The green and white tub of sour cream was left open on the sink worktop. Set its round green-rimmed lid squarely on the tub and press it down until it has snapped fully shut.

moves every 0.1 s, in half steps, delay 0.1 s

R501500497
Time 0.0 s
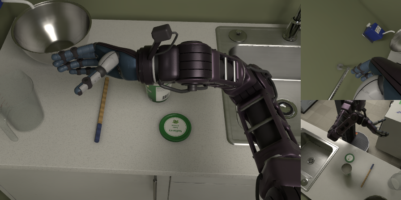C554 R464597337414500448449518584081t513490603i518589604m503590605r489590602l476588586e554642361

Rt500499500i500502500
Rt500493497i500508496m500505498r500502499
R498498497t499487493i500514492m500512493r500508496l500504497
Rt500483488i500519487m500517488r500515490l499509493
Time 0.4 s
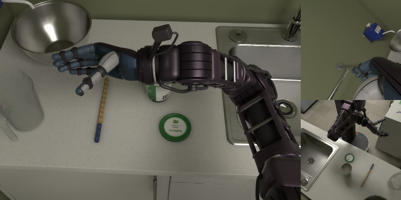C554 R464597337414500448449519584081t512481599i518596601m503597601r489594600l477589585e554642361

Rt499485488m500513490r500516489l498515486
Ri500510491m500511491
Rt501496496r500508494l499509491
Ri500502498
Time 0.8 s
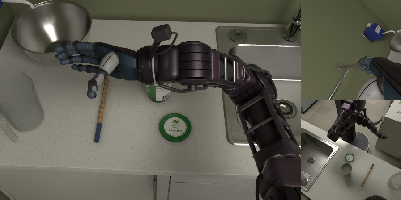C554 R464597337414500448449518584081t512469589i518610590m503610591r489609589l475601574e554642361

Rt501500500i500498501m500499501r500501499
R509514504506500491500t500504504i500493505m500495504r500494504l501497504
R523536514515500479500i500494504r500494504
R536558524520500471500t500504504i500495504m500495504r500495504e521536492
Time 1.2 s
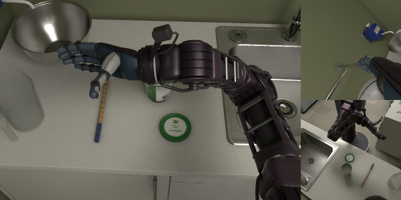C554 R467602339415511449451518585081t513472592i518604594m503606594r489605592l476599577e555644360

R544574529522500467500t500503503i500496504m500496504r500496503e539536490
R548584531524500466500m500496504r500497503e554532488
R548584531522500467500t500502502i500497502m500497503e563524487
R546584533522500467500t500503502m500498501e567516487
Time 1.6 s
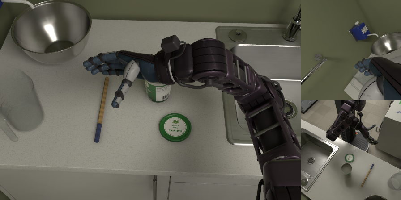C554 R476618345419535452455516588081t513475595i518601597m503602598r489602595l476598578e565650357

R546584533522500467500t500503501i500497501m500498500e570506484
R546586533523500465500t500508503i500495502m500496501e570498484
R545586531523500465500t500501500i500499500m500499500e572488483
R542586530522500467500i500502499m500501500e564488481
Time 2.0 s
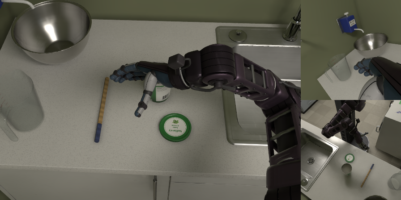C554 R486636352431560459458513590081t513481598i518597599m503599599r489602595l476598578e579651354

R542586530522500467500t500497499e554498481
R543590532524500466500e546508479
R542590530524500466500e537506479
R541590528524500466500
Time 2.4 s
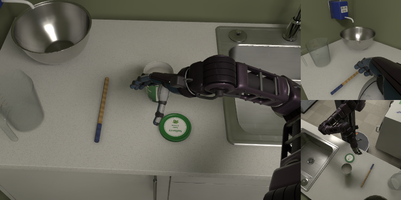C554 R496655359447579470460508591081t513478597i518600597m503601599r489602595l476598578e589651349

R541590528522500467500
R540590530521500466500
R540590530522500467500
R539590528524500466500e514504489
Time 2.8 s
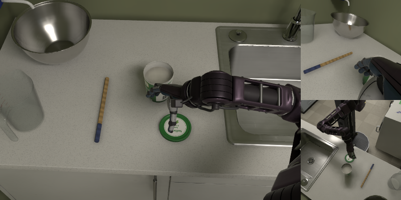C554 R506674366468593483461503592081t513478597i518600597m503601599r489602595l476598578e594651346

R539592528524500466500e509504492
R534582524522500467500e503494501
R525566517522500467500
R515540509517500475500
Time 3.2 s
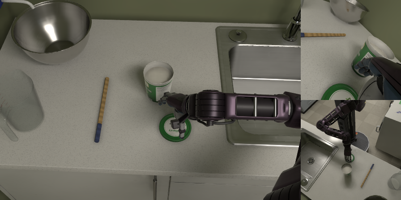C554 R514691372491600498461498592081t513478597i518600597m503601599r489602595l476598578e595650346

hold
hold
hold
hold
hold
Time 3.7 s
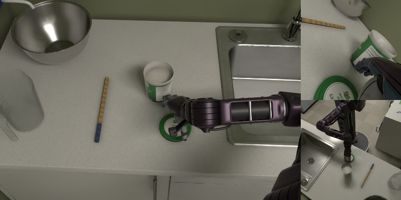C554 R515693372496600502461497592081t513478597i518600597m503601599r489602595l476598578e594650347

hold
R495500496
hold
R496498498
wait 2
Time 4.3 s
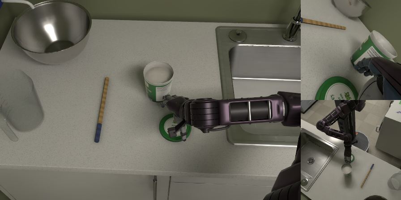C554 R514693372496600502461497592081t513478597i518600597m503601599r489602595l476598578e594649347

R504516500
R507532500
R507540500e506522487
R502536499e498534485
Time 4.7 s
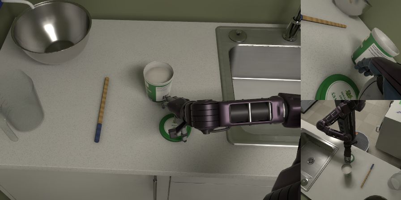C554 R515697372496600502461497592081t513478597i518600597m503601599r489602595l476598578e595651346

R499530498e499530487
R498522497
hold
hold
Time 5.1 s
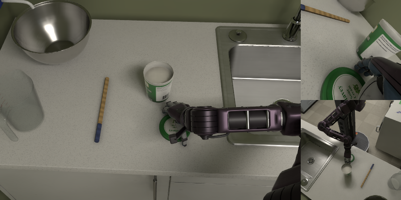C554 R515703372496600502461497592081t513478597i518600597m503601598r489602595l476598578e594655344

R499506498
hold
R499504498
R500492500
R498484501t500501501
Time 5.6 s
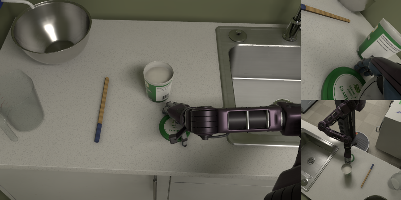C554 R516702373496600501461498592081t513478597i518600597m503601598r489602595l476598578e594655344

hold
R499496498
hold
Rt500505502i500496503m500495503r500494504l500496504
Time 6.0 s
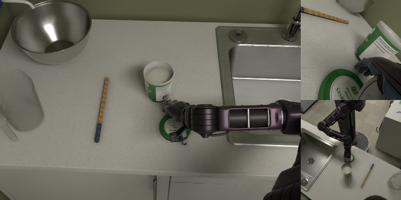C554 R515701373496600502461497592081t513479597i518600597m503601598r489602595l476598578e595655344

hold
Rt500504502i500495503m500495503r500494504l500496504
Ri500494504m500495503r500494503l500496503
Ri500494504m500496503r500494503l500492505
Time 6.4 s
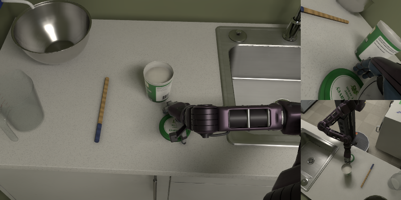C554 R516701373496600502461497592081t513483600i518595601m503595602r489595600l476593582e595655344

Rt500501501i500494504m500495503r500494502l500493505
Rt500502501i500493502m500495502r500495501
Ri500498500m500494501r500495500
Rt500499499m500495500r500494500l500498501
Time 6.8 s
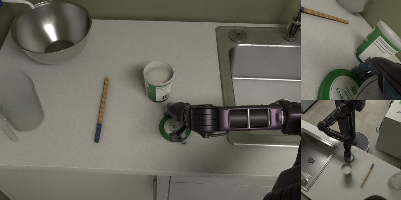C554 R515701373496600502461497592081t513483600i518589604m503589605r490587602l476586587e595655344

Rt500502501i500499500m500501500r500497500l500498501
Rt500507502i500497501m500501500l500498501
Ri500498501
hold
Rt499505502m500499500r500498501
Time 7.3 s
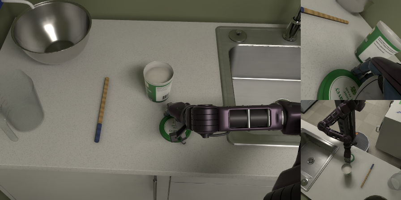C554 R516701373496600502461497592081t513484600i518590604m503590605r489586602l476584588e595655344

hold
hold
R498492497
R498480497t499504501i500495502r500499500
R499458498
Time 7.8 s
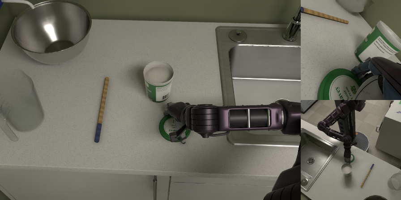C554 R515700373496600502461497592081t513485601i518590604m503591604r489586602l476584588e595654344

R499436498
R498412497500496500500e503456517
R498398501500488500500e504442518
R505398516500480500500
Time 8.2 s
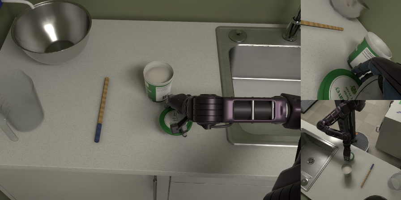C554 R516685373496600502459497591081t513485601i518590604m503591604r489586602l476584588e595647347

R515406531500474500500
R524428542502470499500t498503501
R525452543502470499500
R516476530501482502500
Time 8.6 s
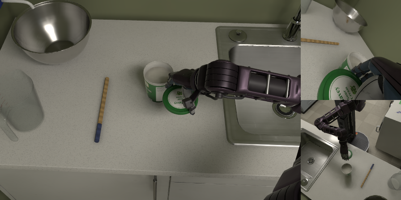C554 R519668379496600501443497582081t512484601i518590604m503591604r489586602l476584588e599644346

R506492510501494502500
hold
Rt501503501m500498501r501498501
hold
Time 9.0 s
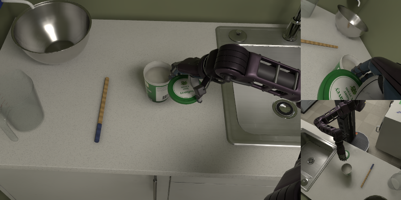C554 R521666382495600501438496579081t511484601i518590604m503591604r489586602l476584588e600644345

hold
hold
R498502497i499496501r500499500
hold
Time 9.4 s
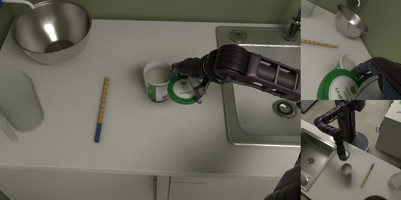C554 R521667382495600501438496579081t513484601i518590604m503590605r490586603l476584588e600644345

hold
hold
R480498522
R461498548
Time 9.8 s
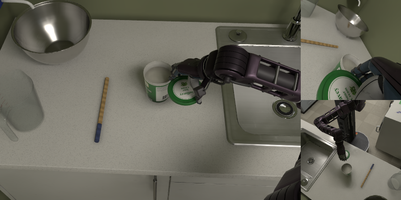C554 R521667382495600501438496579081t513484601i517589604m503590605r490586602l476584588e599644346

R447498566498500501500e436504537
R442502569e431504536
R441508572t498504501i500497501m501499500e430498534
R447514566500500500500e435496529
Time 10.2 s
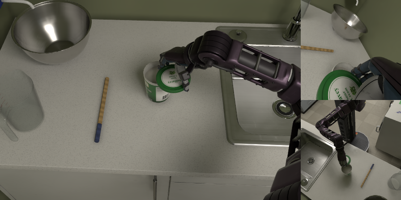C554 R511667396495600499438497579081t513484601i517589604m503590605r490586602l476584588e586643353

R463520547
R478522525501500502500
R493516507
hold
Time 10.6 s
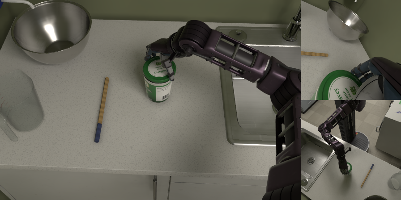C554 R504671405494600499438497578081t512484601i518589604m504590605r490586602l476584588e580643356

hold
hold
hold
Rt501504501
hold
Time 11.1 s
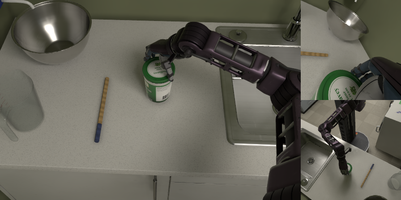C554 R504672405494600499438497579081t512484601i518589604m504590605r490586602l476584588e580643356

R499496498
hold
hold
hold
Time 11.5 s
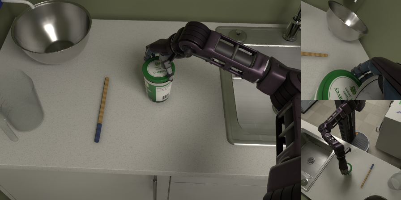C554 R504671405494600499438497579081t513484600i518589604m504590605r490586602l476584588e580643356

R501508497500500504500
R500514496500500507500e506524491
R500516496500500507500e502528492
R500514496e500518496
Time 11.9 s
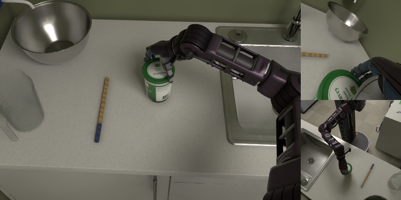C554 R504674405490599499438494579081t513484600i518589604m504590605r490586602l476584588e580646355

R501514497e501510497
R499512498
Rt498504501m500498500r499500500
R499508498
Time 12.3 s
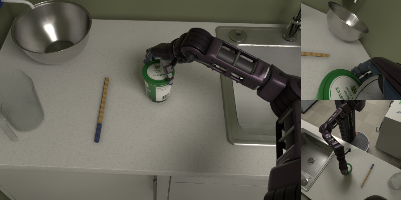C554 R504675405489599500438494578081t513484600i518590604m504590605r489586602l476584588e580648354

hold
hold
R499512498
R500520500
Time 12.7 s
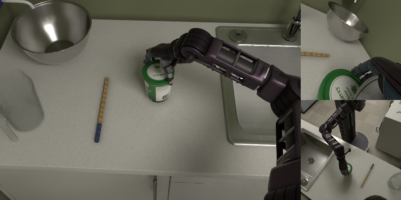C554 R504675405489599500438494578081t513484600i518590604m504590605r489586602l476584588e581648354

R500524500
R500526500
R499528498
R499528498t500504502m500499501r501500500
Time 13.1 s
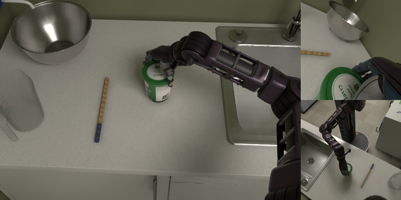C554 R504678405489599500438493578081t512484600i518593602m504590605r489586602l476584588e581649354

Rt501505502i500493502m500499500
R500524500
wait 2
R498516501t500503501i500496502m500499500
R498508501t499500500i499500500m500500501
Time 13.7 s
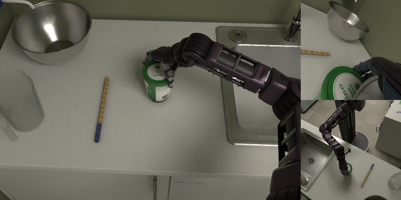C554 R504678405488599501438492578081t512484600i518595602m503590605r490587602l476584588e581649354

R498506501t500497499i500503499m500502499r500502500l500502499
R499502498t499496497i500505497m500504497r500505499l500505497
R501490497t501492495i500511492m500511493r500516492l499513491
R500476496498502501500t502491492i500510491m500512492r500513493l500511492
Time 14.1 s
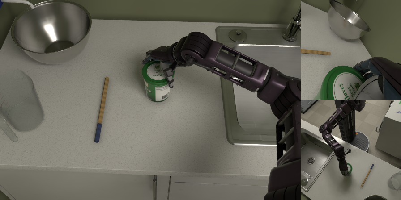C554 R504678405490599499438494578081t512480598i518598600m503593603r490590602l476587586e581648354

R502458492495510510500t499494494i500505495l500508494
R505448490492520521500t499499499i500500499r500506496l500505495
R509444485491524527500t499502502l500504496
R512448481491524527500
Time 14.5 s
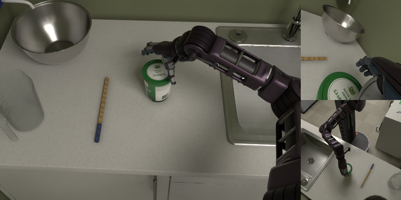C554 R505669404479598497447491584081t512473593i518605594m503604596r490603594l476598578e583650353

R511450476491524527500t500501501i500499501
R514452473491524527500e522510486
R516454469488524526500e528504485
R517458463488524526500e527508483
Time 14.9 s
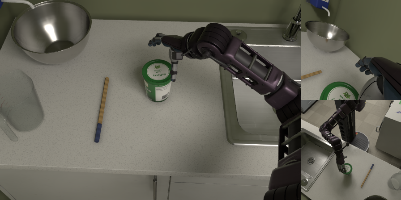C554 R507659399460592497464488593081t512475595i518604595m503604596r490605593l476599577e587653350

R518462461489524528500e528512480
R519464458491524527500e534508479
R519468455491522527500e528512478
R519470455491522527500e530510477
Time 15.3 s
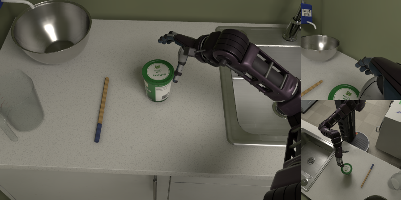C554 R510651391443582499483489598081t512475595i518604595m503604596r490605593l476599577e593655345

R516478462489524528500e526512477
R511486469490522525500e516512481
R506492482493514516500
hold
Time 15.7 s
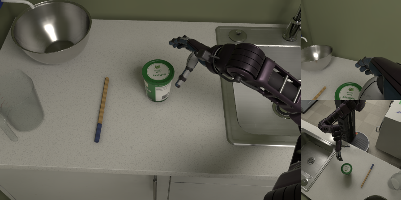C554 R513646384429570505501494600081t512475595i518604595m503604596r490605593l476599577e597658341

hold
R496500498
hold
hold
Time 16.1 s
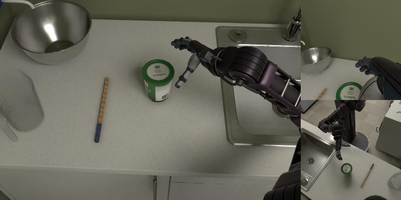C554 R513646384428569505502495600081t512475595i518604595m503604596r490605593l476599577e597658341

hold
hold
hold
hold
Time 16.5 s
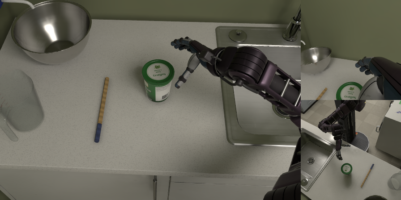C554 R513646384428569505501495600081t512475595i518604595m503604596r490605593l476599577e597658341

hold
hold
hold
hold
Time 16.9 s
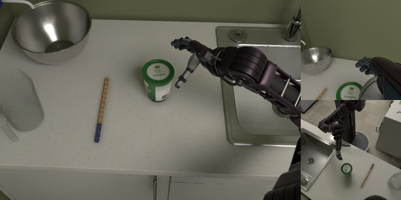C554 R513646384428569505501495600081t512475595i518604595m503604596r490605593l476599577e597658341

done
